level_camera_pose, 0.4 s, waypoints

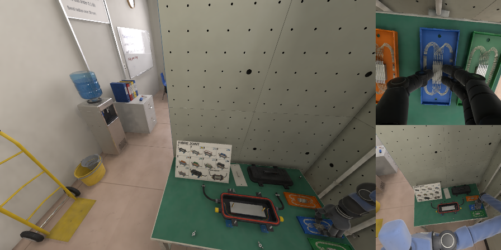R 766 898 262, 0 100 0, -11 0 -99, 18, tips 0 -23 177, 15 18 179, -15 18 178. Base. Camera 926, 0 57 82, 100 1 0
R691725316500600500489500401018t500500500i500500500m500500500 B500500500

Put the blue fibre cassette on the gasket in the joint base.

R691724316501600499488499401006t500507498i500495498m500496499 B500500499
